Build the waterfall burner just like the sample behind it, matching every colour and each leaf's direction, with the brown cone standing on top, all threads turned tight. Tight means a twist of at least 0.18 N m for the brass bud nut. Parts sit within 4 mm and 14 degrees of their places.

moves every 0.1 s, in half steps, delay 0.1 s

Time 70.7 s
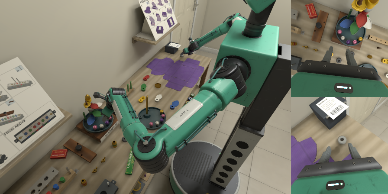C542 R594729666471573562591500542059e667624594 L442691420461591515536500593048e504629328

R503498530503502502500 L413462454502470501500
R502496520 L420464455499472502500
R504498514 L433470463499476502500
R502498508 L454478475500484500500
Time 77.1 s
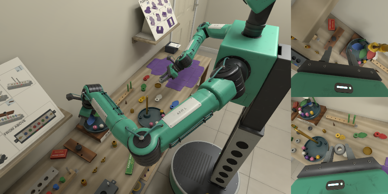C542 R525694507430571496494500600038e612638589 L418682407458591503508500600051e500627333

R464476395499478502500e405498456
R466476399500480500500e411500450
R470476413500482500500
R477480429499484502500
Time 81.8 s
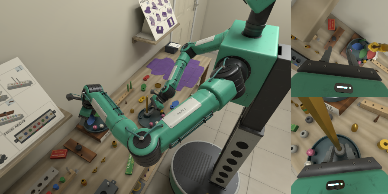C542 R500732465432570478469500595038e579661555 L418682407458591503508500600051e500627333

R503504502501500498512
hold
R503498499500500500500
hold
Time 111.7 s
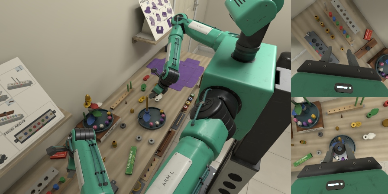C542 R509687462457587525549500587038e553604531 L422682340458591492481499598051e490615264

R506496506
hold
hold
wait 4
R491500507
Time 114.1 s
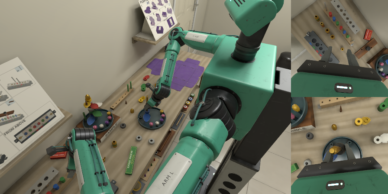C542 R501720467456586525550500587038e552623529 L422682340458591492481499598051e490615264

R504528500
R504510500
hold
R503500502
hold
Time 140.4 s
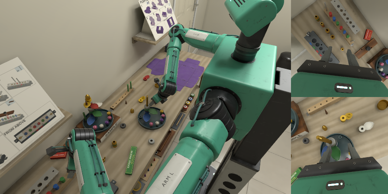C542 R515710470465586536572500570056e552619529 L422682340458591493481499598051e490615264

R534540596500514500500e592526552
R524546598500512500500e596534545
R518546587500512500500e588534536
R515540574500510500500
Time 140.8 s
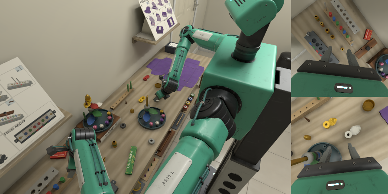C542 R521720490469587539579500562056e571625540 L422682341458591492481499598051e490615264

R509532556502506501500
R505524542502504501500
R504516528
R505510519500502500500
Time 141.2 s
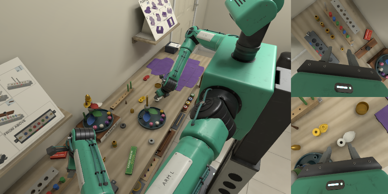C542 R523727502471586541581500558056e581628544 L422682340458591492481499598051e490615264

R504506514
R502502508
R502500504
hold
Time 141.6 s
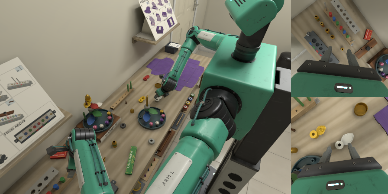C542 R523728504471586541582500558056e583628545 L422682340458591492481499598051e490615264

hold
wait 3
R497508505500500500497
R490518513500500500494
R486530515
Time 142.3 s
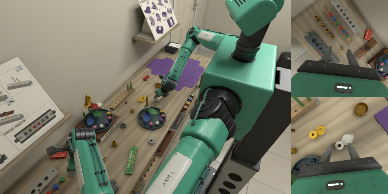C542 R522729505471586541582500558050e583628544 L422682340458591492481499598051e490615264

R486536515
R494532510
R501526503
R503514499
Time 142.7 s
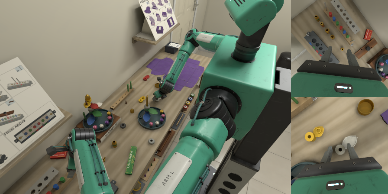C542 R519737508471586541582500558050e581632543 L422682340458591492481499598051e490615264

hold
hold
R502498501500502500460
R502498501500502500460
R503500499500500500461
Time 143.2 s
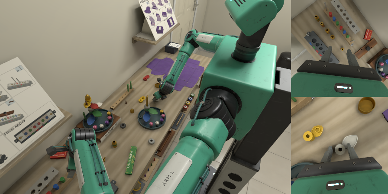C542 R519738508471586542582500557039e581633542 L422682340458591492481499598051e490615264

hold
hold
hold
R502484501
R503464499500502500500e500476507
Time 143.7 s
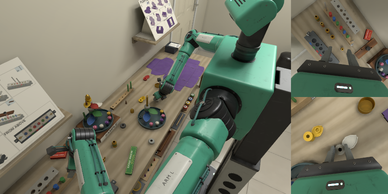C542 R519738508471586542582500557032e581633542 L422682340458591492481499598051e490615264

R495436493499510502500e496468507
R489412484500518500500e488464505
R482400475500528500500e473462498
R478400466500534500500e458468489
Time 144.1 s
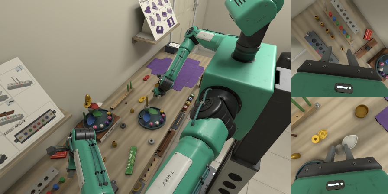C542 R518725506474586543586500551032e580627544 L422682340458591492481499598051e490615264

R474404457500536500500e447474483
R471410446500536500500e435480473
R467416437500536500500
R466424431501536498500
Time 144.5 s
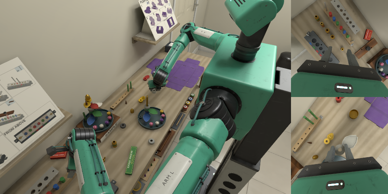C542 R512704497486586548596500527032e570620541 L422682340458591492481499598051e490615264

R469436438500532500500
R475448448500526500500
R483462462500518500500e452478467
R490472473500512500500e461462475
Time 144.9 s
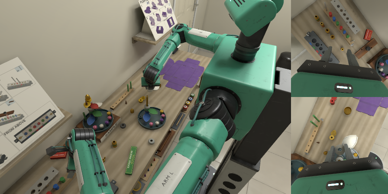C542 R505690483499586550600500503032e555619532 L422682340458591492481499598051e490615264

R494480483499510502500e473466482
R496484486500508500500e479470485
R498490492500504500500e485480489
R499494497e491484492
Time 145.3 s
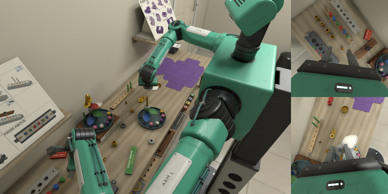C542 R503685478503586550600500495032e548611527 L422682340458591492481499598051e490615264

R503498499e492486493
R503498499e497492498
Re498500499
hold
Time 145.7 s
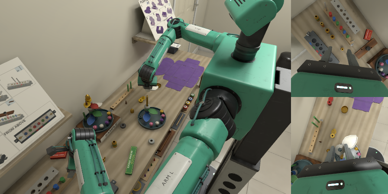C542 R503685478503586550600500494032e547608526 L422682340458591492481499598051e490615264

hold
hold
hold
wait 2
R503500488
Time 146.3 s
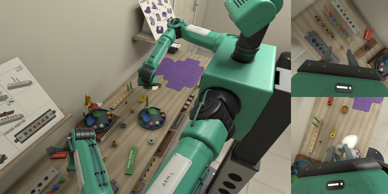C542 R503685478503586550600500494032e547608526 L422682340458591492481499598051e491616264

R501502475
R499504462500502500500
R498508457e466500466
R500518472e470486468
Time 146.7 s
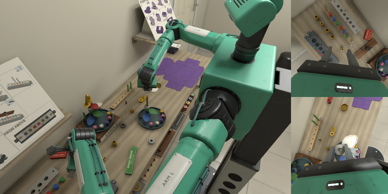C542 R502685473503586550600500494032e544610523 L422682340458591492481499598051e491616264

R502524489e484492484
R503524499e494504494
R503520502e496510495
R503520502e498514496
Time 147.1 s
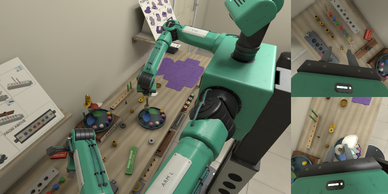C542 R502690469503586550600500493032e540609519 L422682340458591492481499598051e490615264

R504526500
R503544502
R503562502
R503564502
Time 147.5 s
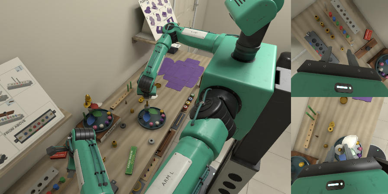C542 R502697469503587550600500493032e539613518 L422682340458591492481499598051e490615264

R503558502
R503544502
R503526502
R503510502
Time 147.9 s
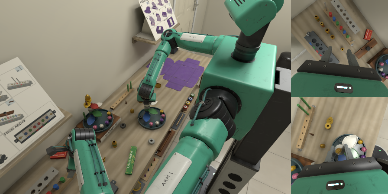C542 R502710469503587550600500494032e539621516 L422682340458591492481499598051e490615264

hold
hold
hold
hold
R503502502500500500515
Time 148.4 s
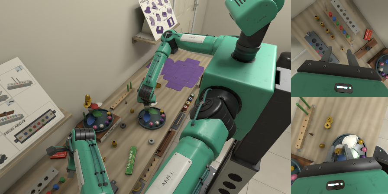C542 R502711469503586551600500494032e538622516 L422682340458591492481499598051e490615265

hold
R503502502
hold
R503490495
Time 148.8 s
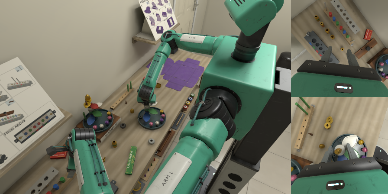C542 R502712469504586551600500494047e538622516 L422682340458591492481499598051e490615264

R502478489
R499464478500498500500
R491450464500494500500e479472481
R478464459499486502503e473478470
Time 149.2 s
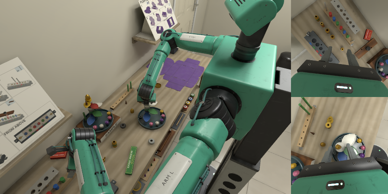C542 R501706465503586551600500495047e537620515 L422682340458591492481499598051e490615264

R463502464500474500500e474496466
R453532470500466500500e474510461
R451540473500464500500
R449540472499462502504
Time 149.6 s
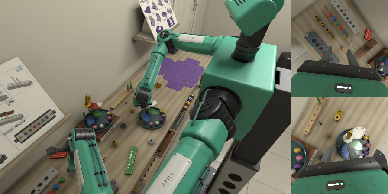C542 R492708457493586550599499515050e531618508 L422682340458591492481499598051e490615264

R449540472499462502500
R450540471499462502500
R452540472499462502500
R451540473499464502504
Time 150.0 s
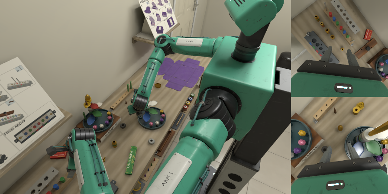C542 R481717451479586546590500543054e527622500 L422682340458591492481499598051e490615264

R450540471500464500500
R453538473500466500500
R462530478499470502500
R472522481499478502500
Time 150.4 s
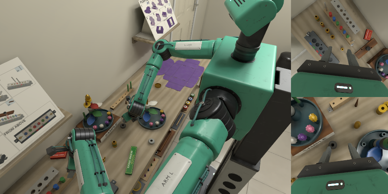C542 R469726445468586539576499565058e525627493 L422682340458591492481499598051e490615264

R480516486499484502500e494506483
R486510492499488502503
R491506495499492502500
R498504496500494500500
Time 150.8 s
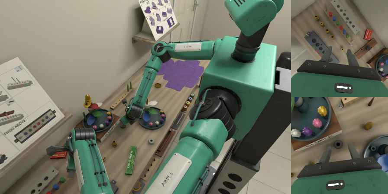C542 R465729442463586535568500573061e524628490 L422682340458591492481499598051e490615264

R498502499
hold
hold
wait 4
R497508505500500500497
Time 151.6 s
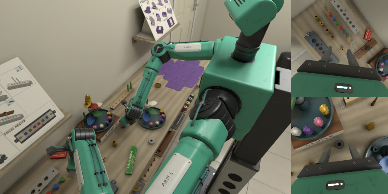C542 R464730442463586534567500574061e523629489 L422682340458591492481499598051e490615264

R489520510500500500493
R486532512
R486538512e510540492
R493534508e512544495
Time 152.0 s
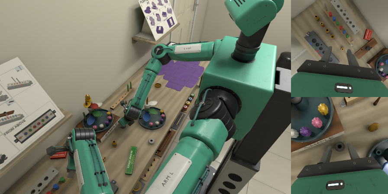C542 R462735443463586534567499574054e524632488 L422682340458591492481499598051e490615264

R501528503e510538494
R502514501e506522497
R502502501
hold
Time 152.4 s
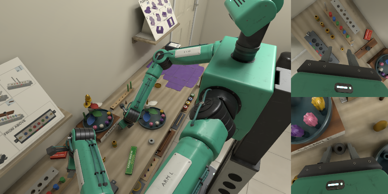C542 R460740444463586534567500574054e526639487 L422682340458591492481499598051e490615264

R502500501500500500460
R503500502500500500460
R503500502500500500461
hold
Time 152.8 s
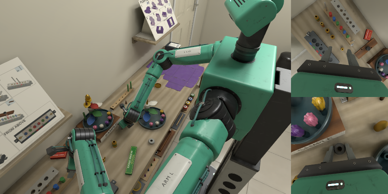C542 R460740444462586534567500574039e526639488 L422682340458591492481499598051e490616264

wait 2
R503486502
R506468501
R523442504
R543426509
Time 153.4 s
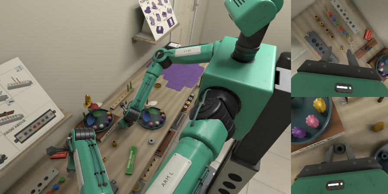C542 R461738444463586534567500574039e526637489 L422682340458591492481499598051e490616264

R564422514
R577422515
R581422515e518444552
R581424515e518440548
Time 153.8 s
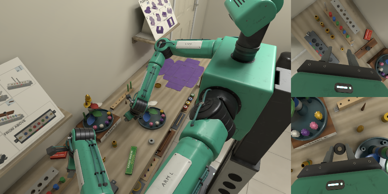C542 R473721447462586534567500575039e529626501 L422682340458591492481499598051e490615264

R583426516
R582426518
R581424520
R578426525
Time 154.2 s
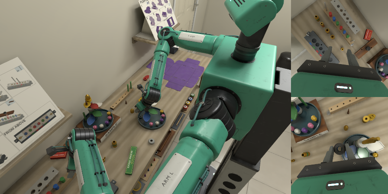C542 R490705450462586534567500575039e534614511 L422682340458591492481499598051e490615264

R566438530
R552450533
R538464529
R528474523
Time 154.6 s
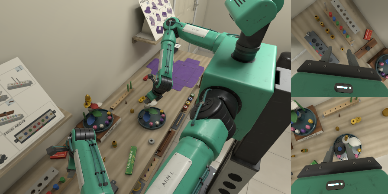C542 R504691457462586534567500575039e541605521 L422682340458591492481499598051e490615264

R519482518
R513488513
R509492508
R507494504
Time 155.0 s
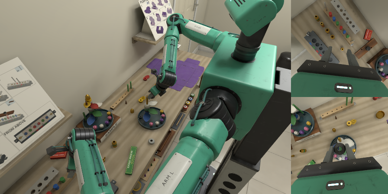C542 R508687461462586534567500574039e546601525 L422682340458591492481499598051e490615264

hold
hold
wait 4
R495500509
R483500518
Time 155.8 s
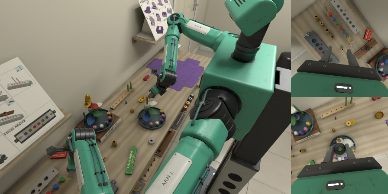C542 R509687461462586534567500574039e546601526 L422682340458591492481499598051e490615264

R470502527
R466506531
R477516524
R491522511
